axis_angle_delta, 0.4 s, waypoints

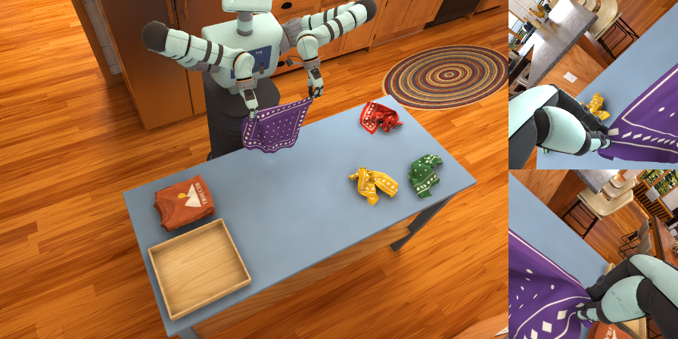R 388 -131 1163, -3 0 -100, 99 -12 -3, 0, tips 12 32 106, 19 43 106, 3 43 106. L 385 135 1164, -2 0 -100, -99 -15 2, 0, tips 14 -33 105, 18 -43 106, 3 -39 104. Base. Camera 1184 -519 2098, -50 26 -82, 42 91 3

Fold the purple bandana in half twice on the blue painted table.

right position: -1.9 0.1 -2.7; rotation: 0.01 0.98 -0.22 1.5; thumb: 0.4 2.8 -1.2; index: -0.3 -1.7 -0.8; middle: 0.1 -0.8 -0.4
left position: -1.9 0.1 -2.8; rotation: -0.07 1.00 0.03 1.2; thumb: 0.2 -2.6 -1.2; index: -0.3 1.7 -0.8; middle: 0.1 0.6 -0.4
base: 0.0 0.0 0.0
